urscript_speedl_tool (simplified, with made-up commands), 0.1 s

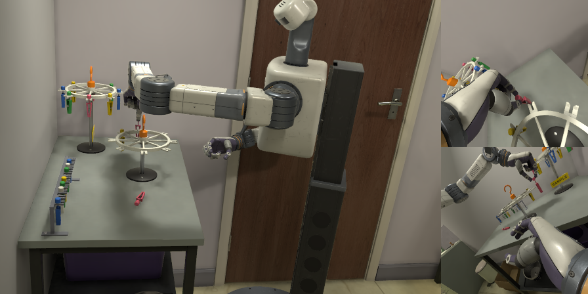R 55 675 1667, -7 20 -98, -98 -18 3, 44, tips 15 17 124, 24 76 125, 7 76 126, -10 40 66, -21 39 60. L -255 567 1714, 0 100 0, 26 0 -97, 3, tips 15 -34 124, 16 -59 126, 6 -44 67, -10 -41 59, -22 -40 53. Base. Camera 748, 3 36 93, 100 -10 0

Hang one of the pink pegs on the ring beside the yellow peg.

right: speedl(in_tool([0.000, 0.000, 0.000, 0.00, 0.00, 0.00]), a=5)
right: rq_move(140)
right: set_thumb([0.000, 0.000, 0.000])
right: set_index([0.000, 0.000, 0.000])
right: set_middle([0.000, 0.000, 0.000])
right: set_ring([0.000, 0.000, 0.000])
right: set_little([0.000, 0.000, 0.000])
left: speedl(in_tool([0.038, -0.005, 0.047, -0.01, -0.02, 0.24]), a=5)
left: rq_move(255)
left: set_thumb([0.000, 0.000, 0.000])
left: set_index([0.000, 0.000, 0.000])
left: set_middle([0.000, 0.000, 0.000])
left: set_ring([0.000, 0.000, 0.000])
left: set_little([0.000, 0.000, 0.000])
set_base([0.000, 0.000, 0.00])
